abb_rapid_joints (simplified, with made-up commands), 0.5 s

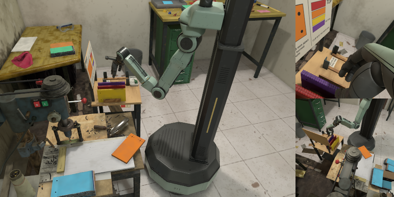R joints 11 15 118 -24 -102 53, 597 -163 694, 22 12 -97, 34 -94 -4, 27, tips 19 33 149, 31 79 150, 8 79 150, -13 48 80. Torso joints 379. Base. Camera 60 1142 1561, 16 -77 -62, -97 -23 3
MoveAbsJ [11.0,14.9,118.5,-23.8,-102.3,52.7], v10, fine, tool0;
g_MoveTo 26.7;
Set_thumb [19.5,33.0,148.8];
Set_index [30.7,78.8,149.8];
Set_middle [8.1,78.7,149.7];
Set_ring [-13.4,48.4,79.9];
Set_torso [379.1];
Set_base [0.0,0.0,0.0];

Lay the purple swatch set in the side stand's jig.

MoveAbsJ [10.4,19.2,106.6,-25.9,-102.6,50.6], v100, fine, tool0;
g_MoveTo 26.5;
Set_thumb [19.7,33.0,148.8];
Set_index [31.0,78.2,150.1];
Set_ring [-13.5,48.4,80.0];
